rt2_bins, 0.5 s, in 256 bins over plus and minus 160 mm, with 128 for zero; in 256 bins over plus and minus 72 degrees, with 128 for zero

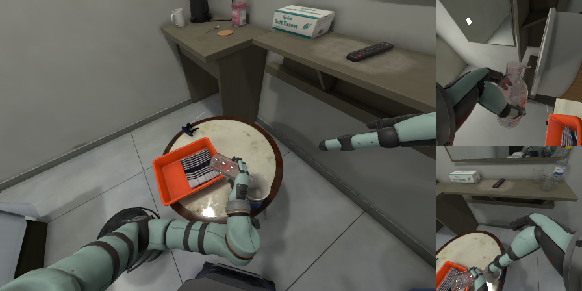R 444 -106 966, 45 53 -71, 57 -79 -22, 81, tips 13 -10 103, 18 89 104, 3 90 105. L 513 64 684, 72 49 -48, -66 27 -70, 52, tips 14 -6 105, 19 -70 105, 3 -72 105. Camera 295 21 1121, 56 21 -80, 22 -97 -10

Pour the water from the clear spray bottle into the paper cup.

0 128 128 128 128 128 128 0 128 128 128 128 128 128 128 128 128 127 126 134 142 124 128 136 128 128 128 128 128 128 128 128 128
